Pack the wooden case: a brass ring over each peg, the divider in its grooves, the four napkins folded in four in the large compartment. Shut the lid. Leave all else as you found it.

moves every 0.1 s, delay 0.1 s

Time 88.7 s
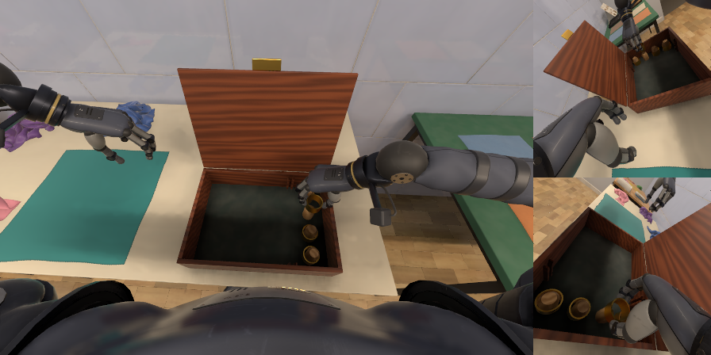C558 R531615304501600499406501534035t516521624i524571625m507571625r490543556l478542551e630560274 L420588322500600500405500469049t515486625i523421625m506422625r490460566l479461560e362555248 E500557

R499503499501501500500
R500500500
hold
hold
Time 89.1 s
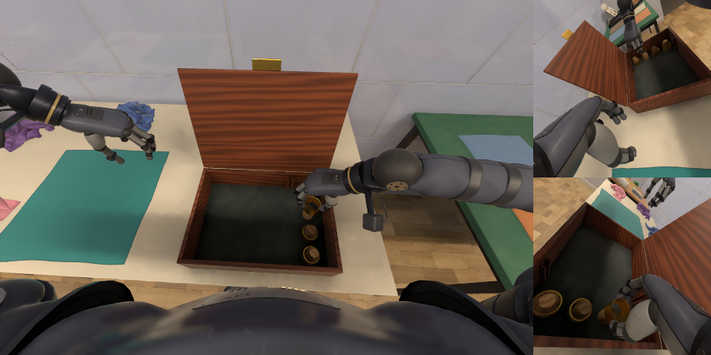C558 R531617304500600500407500536035t516521624i524571625m507571625r490543556l478542551e630560274 L420588322500600500405500469049t515486625i523421625m506422625r490460566l479461560e362555248 E500557

hold
R500501500
R500503500
R500506499
R500508499
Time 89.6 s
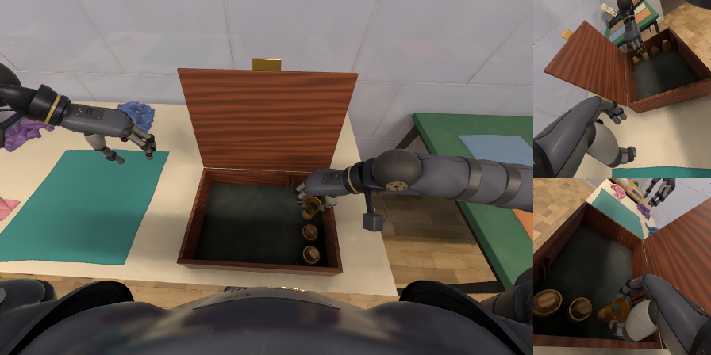C558 R531618304500600500407500536035t516521624i524571625m507571625r490543556l478542551e630561274 L420588322500600500405500469049t515486625i523421625m506422625r490460566l479461560e362555248 E500557

R500509500
R499509500
R499507500
R500504500
